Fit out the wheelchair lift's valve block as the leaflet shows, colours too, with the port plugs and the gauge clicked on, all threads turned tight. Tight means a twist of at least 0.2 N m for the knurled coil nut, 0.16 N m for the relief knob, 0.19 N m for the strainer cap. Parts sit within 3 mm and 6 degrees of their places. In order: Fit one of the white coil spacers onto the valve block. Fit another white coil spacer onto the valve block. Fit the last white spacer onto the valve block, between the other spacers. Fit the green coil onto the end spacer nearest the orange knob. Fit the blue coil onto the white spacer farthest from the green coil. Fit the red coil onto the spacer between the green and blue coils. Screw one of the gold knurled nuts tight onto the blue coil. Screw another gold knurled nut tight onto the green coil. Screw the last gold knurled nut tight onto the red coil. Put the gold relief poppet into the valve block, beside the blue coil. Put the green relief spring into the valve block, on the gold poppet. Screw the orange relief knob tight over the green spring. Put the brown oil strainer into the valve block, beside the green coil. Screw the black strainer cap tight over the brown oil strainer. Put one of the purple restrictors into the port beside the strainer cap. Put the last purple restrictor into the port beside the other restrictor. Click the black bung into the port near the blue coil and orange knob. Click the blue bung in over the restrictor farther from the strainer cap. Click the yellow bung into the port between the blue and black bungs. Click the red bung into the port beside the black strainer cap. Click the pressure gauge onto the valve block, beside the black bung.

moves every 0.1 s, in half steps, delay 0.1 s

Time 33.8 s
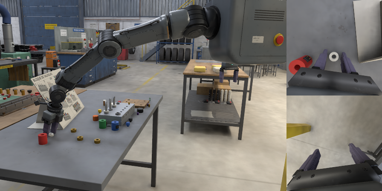C513 R642573661500600500405500470094e699477622 L390620538473596510534500594044e469509512

hold
hold
hold
L502490504
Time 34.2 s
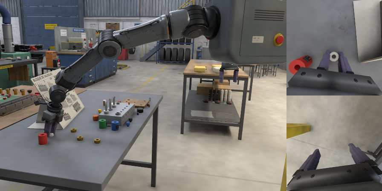C513 R642573661500600500405500470094e699477622 L390620538473596510534500594028e469509512

L509470509500500500494
L526454528e487442471
L551446554
L569448574
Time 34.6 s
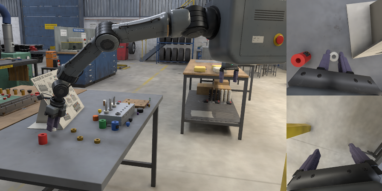C513 R642573661500600500405500470094e699477622 L394613543472596510534500594028e467502508

L577450581
L580452584
L580454584
L580456584
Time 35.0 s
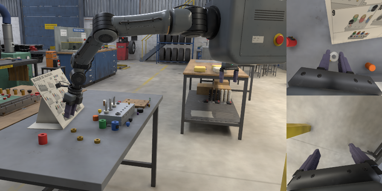C513 R642573661500600500405500470094e699477622 L411602560472596510534500594028e466494502

L579456587
L579454587
L578454585
L580456584e501488555
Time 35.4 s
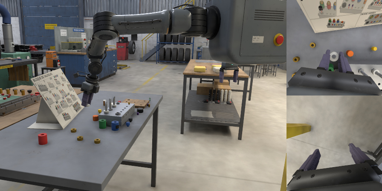C513 R642573661500600500405500470094e699477622 L429591579473596511534499594028e466492507

L580456584e503482565
L578462583498500501500e507490567
L574470580e510492575
L562488564e511496563
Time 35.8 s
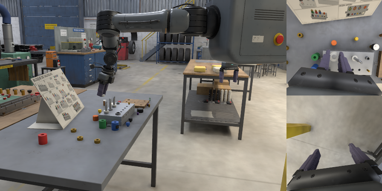C513 R642573661500600500405500470094e699477622 L446582597472596510534500594028e467489520

L539508542
L517526519
L507530506
L501522502
